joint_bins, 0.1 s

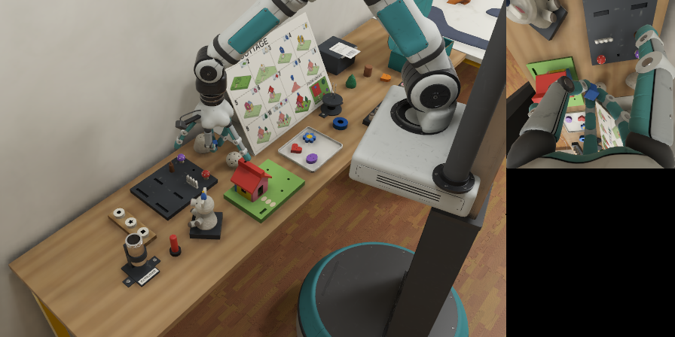R joints -24 29 106 0 44 101, 536 217 157, 1 0 -100, 23 -97 0, 12, tips 0 -14 147, 94 -31 142, 8 11 147, -8 11 146, -99 -32 141. Torso joints 712. Base. Camera -31 1097 1083, 33 -64 -70, -89 -46 0

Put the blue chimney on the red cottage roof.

126 120 139 127 126 106 0 128 128 128 128 128 128 128 128 128 128 128 128 128 128 128 128 128 128 128
